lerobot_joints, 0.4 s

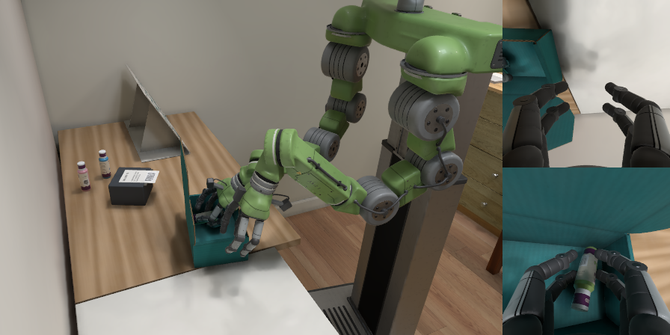R joints -36 -19 64 61 112 102 -95, 548 -35 51, 61 -28 -74, -2 -94 34, 24, tips 18 -20 147, 18 20 146, -18 21 146, -18 -22 147. L joints 2 -25 75 82 129 138 35, 513 210 151, 41 -1 -91, 1 100 0, 54, tips 18 35 147, 18 -35 146, -18 -34 146, -18 35 146. Torso joints 671. Base. Camera 672 935 773, -23 -84 -50, -97 25 2
{"right_j1.pos": -36.3, "right_j2.pos": -19.2, "right_j3.pos": 64.4, "right_j4.pos": 61.4, "right_j5.pos": 112.3, "right_j6.pos": 101.7, "right_j7.pos": -94.9, "right_grip.pos": 19, "right_thumb_x.pos": 18.3, "right_thumb_y.pos": -20.0, "right_thumb_z.pos": 146.7, "right_index_x.pos": 18.4, "right_index_y.pos": 20.0, "right_index_z.pos": 146.4, "right_middle_x.pos": -18.4, "right_middle_y.pos": 20.8, "right_middle_z.pos": 146.4, "right_ring_x.pos": -18.4, "right_ring_y.pos": -21.5, "right_ring_z.pos": 146.7, "left_j1.pos": 2.3, "left_j2.pos": -25.2, "left_j3.pos": 75.0, "left_j4.pos": 82.0, "left_j5.pos": 128.9, "left_j6.pos": 137.8, "left_j7.pos": 35.2, "left_grip.pos": 43, "left_thumb_x.pos": 18.2, "left_thumb_y.pos": 35.4, "left_thumb_z.pos": 146.6, "left_index_x.pos": 18.4, "left_index_y.pos": -35.0, "left_index_z.pos": 146.4, "left_middle_x.pos": -18.4, "left_middle_y.pos": -34.5, "left_middle_z.pos": 146.5, "left_ring_x.pos": -18.4, "left_ring_y.pos": 35.0, "left_ring_z.pos": 146.4, "t1.pos": 670.8, "forward.pos": 0.0, "left.pos": 0.0, "turn_left.pos": 0.0}

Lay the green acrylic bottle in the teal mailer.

{"right_j1.pos": -35.9, "right_j2.pos": -19.3, "right_j3.pos": 62.7, "right_j4.pos": 61.5, "right_j5.pos": 113.4, "right_j6.pos": 99.5, "right_j7.pos": -93.0, "right_grip.pos": 35, "right_thumb_x.pos": 18.3, "right_thumb_y.pos": -30.0, "right_thumb_z.pos": 146.7, "right_index_x.pos": 18.4, "right_index_y.pos": 30.0, "right_index_z.pos": 146.4, "right_middle_x.pos": -18.4, "right_middle_y.pos": 22.0, "right_middle_z.pos": 144.4, "right_ring_x.pos": -18.4, "right_ring_y.pos": -22.8, "right_ring_z.pos": 144.7, "left_j1.pos": 2.3, "left_j2.pos": -25.4, "left_j3.pos": 75.2, "left_j4.pos": 82.1, "left_j5.pos": 128.8, "left_j6.pos": 137.9, "left_j7.pos": 35.1, "left_grip.pos": 43, "left_thumb_x.pos": 18.2, "left_thumb_y.pos": 35.3, "left_thumb_z.pos": 146.6, "left_index_x.pos": 18.4, "left_index_y.pos": -35.1, "left_index_z.pos": 146.3, "left_middle_x.pos": -18.4, "left_middle_y.pos": -35.2, "left_middle_z.pos": 146.5, "left_ring_x.pos": -18.4, "left_ring_y.pos": 35.4, "left_ring_z.pos": 146.4, "t1.pos": 670.7, "forward.pos": 0.1, "left.pos": -0.1, "turn_left.pos": 0.0}
